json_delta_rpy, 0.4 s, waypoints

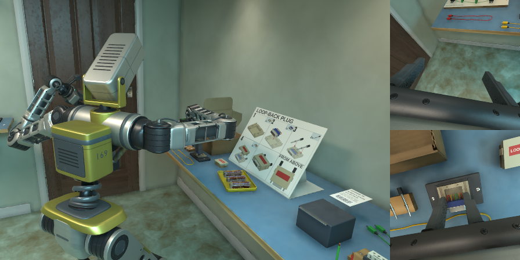R 522 -136 42, 15 -10 -98, -58 -81 0, 31. L 323 414 244, 80 -10 -59, -39 -83 -39, 110. Camera -662 -728 536, 85 44 -28, 47 -88 3

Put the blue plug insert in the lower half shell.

{"right": {"position": {"x": 1.0, "y": 0.4, "z": -2.5}, "grip": 0.22}, "left": {"position": {"x": -0.1, "y": 0.0, "z": 0.0}}}
